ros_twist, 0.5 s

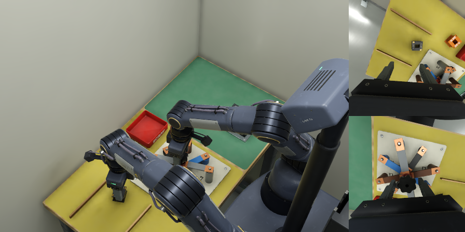R 390 -2 114, 0 0 -100, -29 96 0, 61. L 446 216 155, 0 0 -100, 40 -92 0, 70. Base. Camera -159 708 1458, 39 -48 -78, -78 -63 -1

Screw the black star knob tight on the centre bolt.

right_twist: {linear: {x: 0.000, y: 0.000, z: -0.001}, angular: {x: -0.01, y: 0.00, z: 0.87}}
right_gripper: {position: 0.061}
left_twist: {linear: {x: 0.000, y: 0.000, z: 0.000}, angular: {x: 0.00, y: 0.00, z: 0.00}}
left_gripper: {position: 0.070}
cmd_vel: {linear: {x: 0.000, y: 0.000}, angular: {z: 0.000}}
